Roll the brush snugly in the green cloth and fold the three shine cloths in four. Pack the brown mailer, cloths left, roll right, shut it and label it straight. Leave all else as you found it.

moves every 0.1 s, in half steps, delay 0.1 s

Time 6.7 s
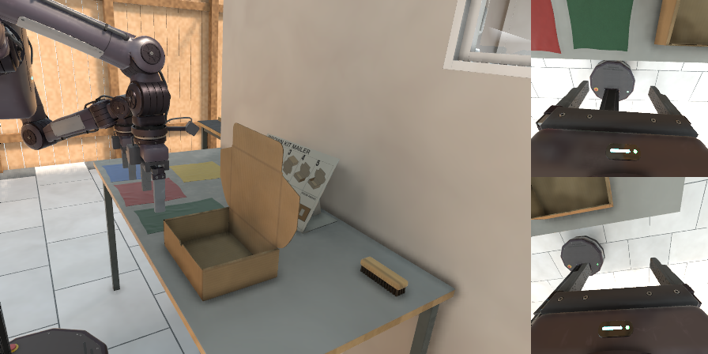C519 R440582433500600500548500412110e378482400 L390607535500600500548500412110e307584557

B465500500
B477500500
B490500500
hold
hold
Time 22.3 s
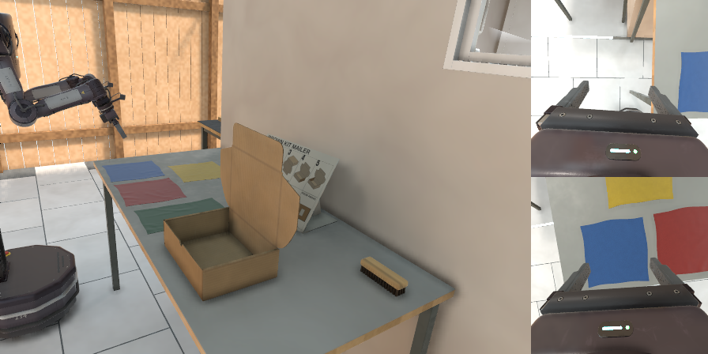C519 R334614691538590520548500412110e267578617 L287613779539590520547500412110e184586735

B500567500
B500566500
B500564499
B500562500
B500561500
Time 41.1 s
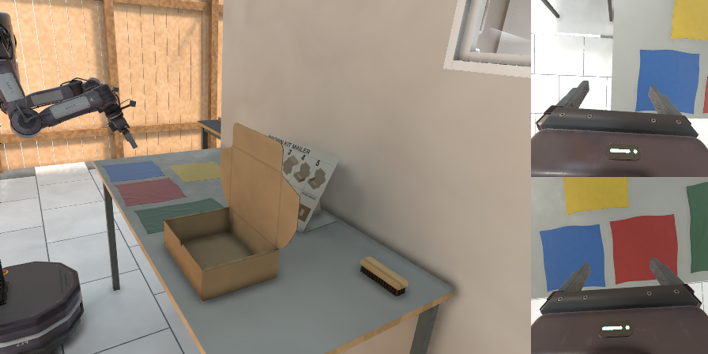C519 R365614641537590522550500414110e302578563 L315613728538590521550500413110e216586678

B500438500
B500440500
B501441501
B501443501
B500446500
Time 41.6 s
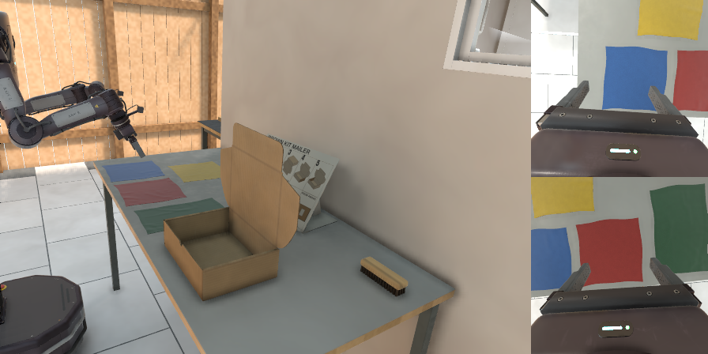C519 R382613613537590522550500414110e319578534 L332613699538590522550500413110e232586650

B499448500
B500450501
B500452501
B500455500
B500458500
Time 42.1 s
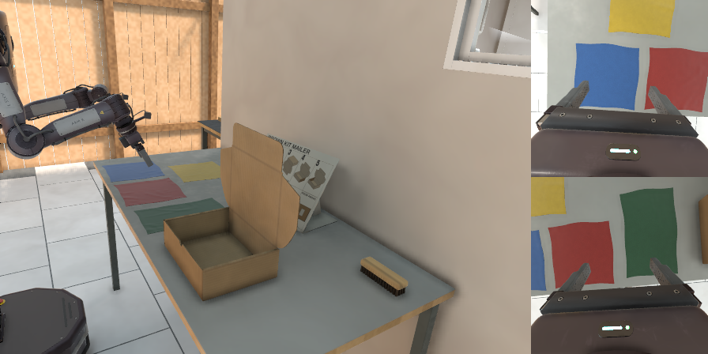C519 R396614588537590522551500414110e332578511 L346613675538590522550500413110e246586626

B500461500
B500464501
B500467501
B500470500
B500473500
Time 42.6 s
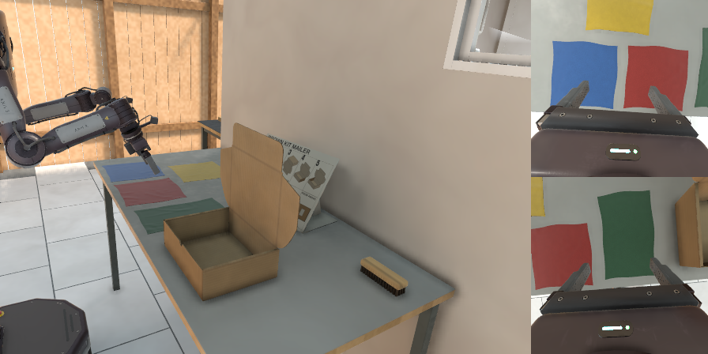C519 R406614571537590522551500414110e342578494 L356613658538590522550500413110e256586609

B500477500
B500480500
B500483500
B500487500
B500491500
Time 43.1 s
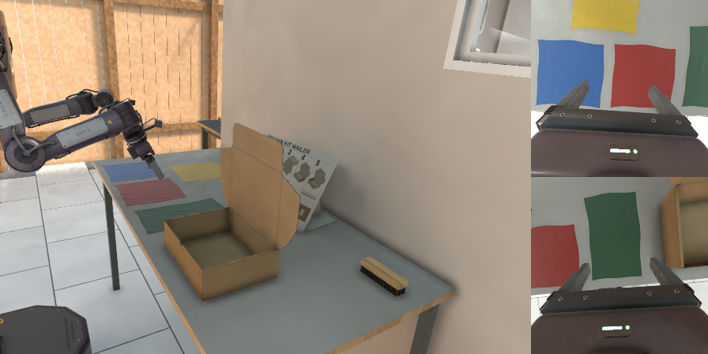C519 R412614561537590522551500414110e347578485 L362613648538590522550500413110e261586600

B500495500
B500497500
B500498500
B500495500
B500491500
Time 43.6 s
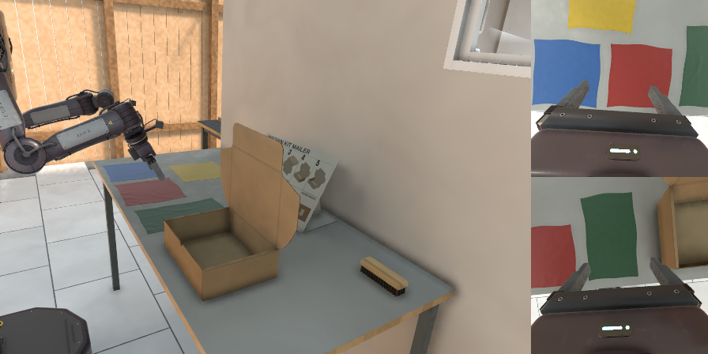C519 R413613559537590522551500414110e349578483 L363613646538590521550500413110e262586598

B500487500
B500484500
B500480500
B500477500
B500474499
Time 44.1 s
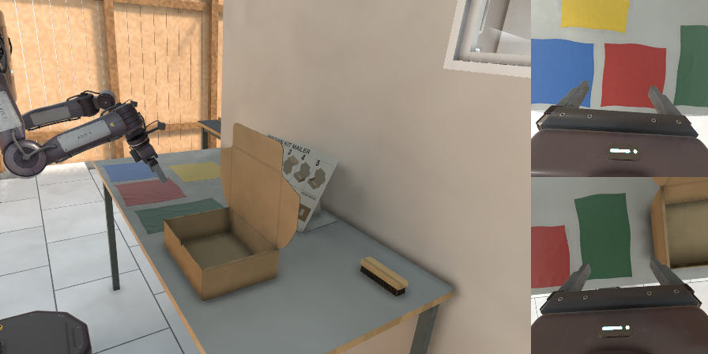C519 R418613552537590522551500414110e353578474 L367613639538590521550499413110e267586590

B500471499
B500467500
B500464500
B500461499
B500458499
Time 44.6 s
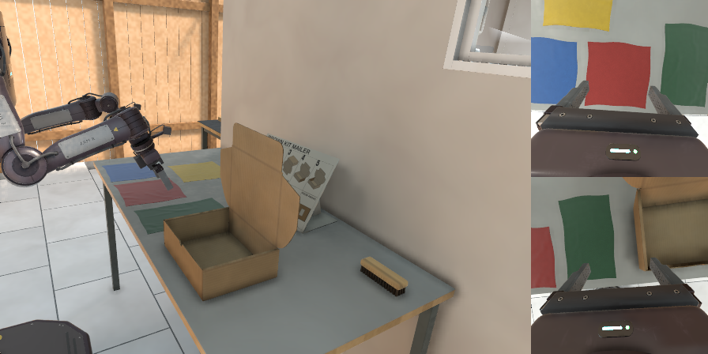C519 R427613536537590522550500414110e363578458 L376613623538590521550499413110e276586574

B500456499
B500453499
B500450499
B500448500
B500446500
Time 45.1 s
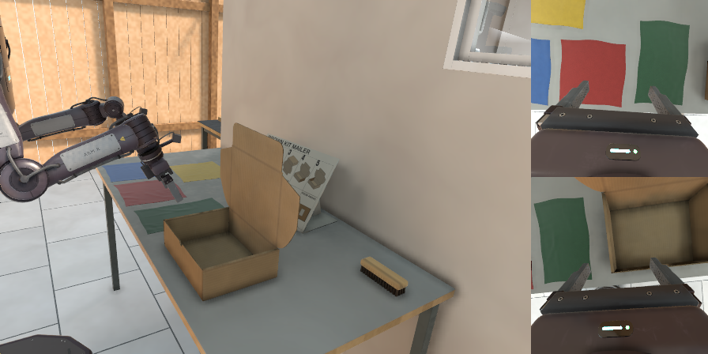C519 R440613513537590521550500414110e376578435 L390613600538590521550499413110e290586551

B500444499
B500442499
B500440499
B500438499
B500437499
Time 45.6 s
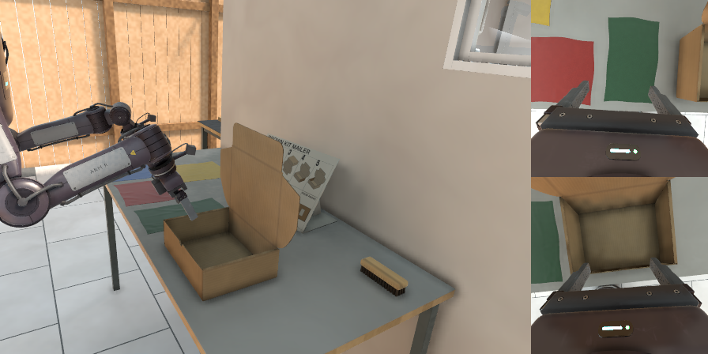C519 R456613485537590521550500413110e392578407 L406613572538590521549500413110e306586522

B500436499
B500435499
B500434499
B500433499
B500433499
